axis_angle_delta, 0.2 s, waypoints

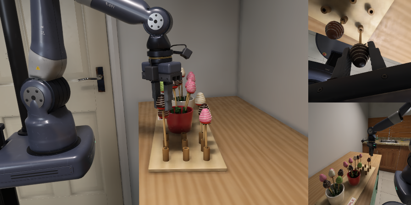R 400 -118 184, 1 1 -100, 56 -83 0, 32. Base. Camera 283 -774 371, 13 96 -26, 99 -15 -5

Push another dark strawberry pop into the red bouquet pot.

position: 0.8 0.6 5.4; rotation: 0.28 0.96 0.09 0.1; gripper: 3.0
base: 0.0 0.0 0.0
